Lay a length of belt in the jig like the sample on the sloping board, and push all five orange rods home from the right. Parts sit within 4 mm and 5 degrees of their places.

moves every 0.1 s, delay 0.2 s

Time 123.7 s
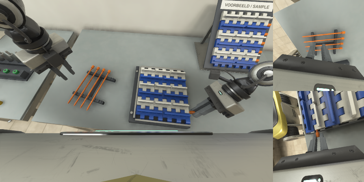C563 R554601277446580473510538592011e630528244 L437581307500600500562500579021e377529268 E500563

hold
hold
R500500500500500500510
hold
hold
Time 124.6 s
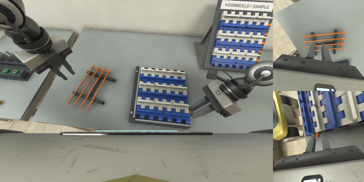C563 R553601277446580473510538592021e630528245 L437581307500600500562500579021e377529268 E500563

R499477510501499500500
R494476514502496500500
R484480518504491500500
R475486521507488500500
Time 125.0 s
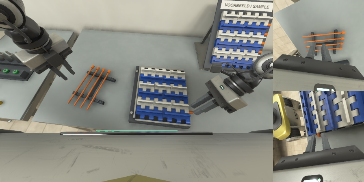C563 R553593280447580473509536593021e629527247 L437581307500600500562500579021e377529268 E500563

R471490522509486500500e487488547
R469493521509484500500e482488550
R468495521509484501500e478490548
R468496520509485502500e478493541
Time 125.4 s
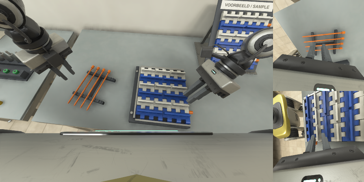C563 R542587289452584472490526596021e624523267 L437581307500600500562500579021e377529268 E500563

R468498520509485503500e476493538
R468499520509484503500e473497536
R467499520508484504500e472499533
R467500519508485504500
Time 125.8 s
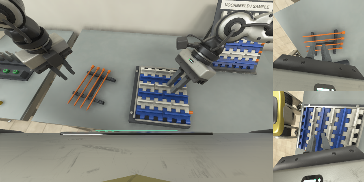C563 R527586298457586473466513593021e612520285 L437581307500600500562500579021e377530268 E500563

R467501520508485505500
R467502520508484505500
R467502519508484505500
R466502519508485506500
